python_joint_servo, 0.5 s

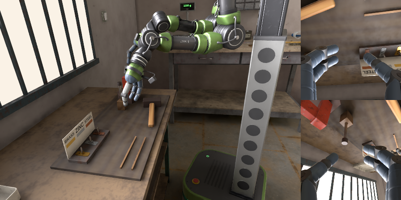R joints -57 15 89 -36 -62 -91, 453 279 1050, 20 53 -83, -96 26 -7, 45, tips 0 -32 145, 12 30 147, -12 31 146. L joints 46 -17 115 -25 -60 -120, 322 502 964, 27 6 -96, -10 99 3, 45, tips 0 32 145, 12 -30 146, -12 -30 147. Torso joints 796. Base. Camera -143 1094 1300, 48 -77 -42, -86 -51 -6
right.servo_j([-0.995, 0.264, 1.546, -0.624, -1.089, -1.596])
right.gripper.move(0.045)
right.move_thumb(0.000, -0.032, 0.145)
right.move_index(0.012, 0.030, 0.147)
right.move_middle(-0.012, 0.031, 0.146)
left.servo_j([0.808, -0.294, 2.002, -0.437, -1.056, -2.094])
left.gripper.move(0.045)
left.move_thumb(0.000, 0.032, 0.145)
left.move_index(0.012, -0.030, 0.146)
left.move_middle(-0.012, -0.030, 0.147)
torso.move(0.796)
base.move(0.000, 0.000, 0.000)

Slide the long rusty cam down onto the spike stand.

finish()
